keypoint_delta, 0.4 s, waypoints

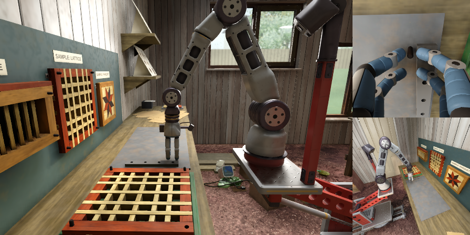R -17 352 805, 0 100 0, -1 0 -100, 16, tips 19 -16 147, 18 16 147, -18 16 146, -18 -16 146. Camera 1245, 0 23 97, 100 0 0

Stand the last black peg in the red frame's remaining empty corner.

R500500500500500485500500516t500509500i500492500m500492500r500508500
